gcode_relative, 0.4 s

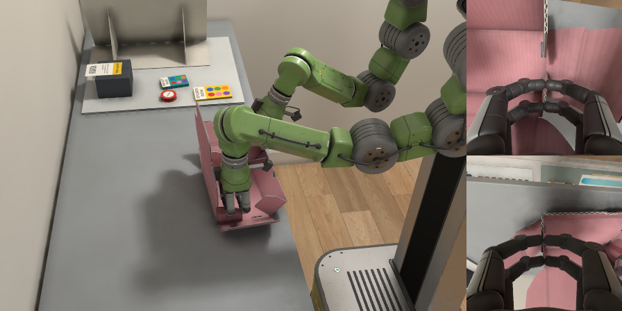R 480 -81 75, 45 5 -89, -10 99 0, 0, tips 19 -8 129, 18 7 129, -18 7 129, -18 -7 129. L 553 138 53, 1 0 -100, -10 99 0, 0, tips 18 8 130, 18 -5 129, -18 -7 126, -18 7 126. Base. Camera 668 1069 987, -9 -77 -63, -99 12 0

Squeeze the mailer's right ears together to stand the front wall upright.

T1 G91 G1 X33.8 Y3.0 Z-10.3 A-1.3 B11.0 C-2.4 S0.0
T1 M100 (thumb) 0.0 -2.2 3.1
T1 M100 (index) 0.0 3.1 4.1
T1 M100 (middle) 0.0 5.3 4.1
T1 M100 (ring) 0.0 -5.9 4.0
T2 G91 G1 X-0.2 Y0.4 Z-0.3
T2 M100 (ring) 0.0 -1.3 -0.1
